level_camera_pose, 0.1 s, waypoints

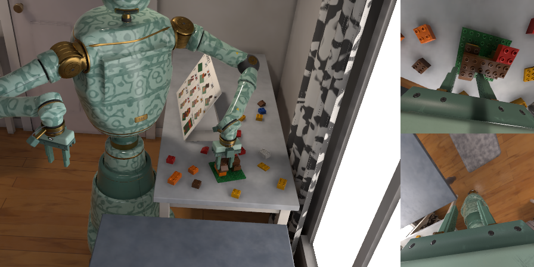R -389 955 1088, 0 100 0, -96 0 29, 45. L 187 1201 1396, 0 100 0, 95 0 30, 45. Base. Camera 1265, 4 60 80, 100 -7 0
R403739522500600500404500529045 L547800599500600500595500530045 B500500500

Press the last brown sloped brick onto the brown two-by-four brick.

R403739522500600500405500530045 L547795600500600500596500529045 B500500499
